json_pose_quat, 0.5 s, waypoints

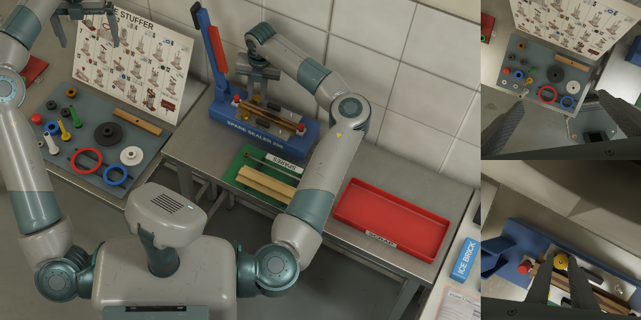R 716 -211 904, 2 4 -100, -19 -98 -4, 24. L 681 231 1192, 0 0 -100, 0 -100 0, 128. Base. Camera -488 -181 2447, 53 1 -85, 0 -100 -2
{"right": {"position": [0.716, -0.211, 0.904], "rotation": [0.020, -0.995, 0.093, -0.007], "gripper": 0.024}, "left": {"position": [0.681, 0.231, 1.192], "rotation": [0.001, -1.000, -0.001, 0.001], "gripper": 0.128}, "base": [0.000, 0.000, 0.000]}

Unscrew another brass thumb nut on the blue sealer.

{"right": {"rotation": [0.019, -0.999, -0.035, -0.012], "gripper": 0.034}}
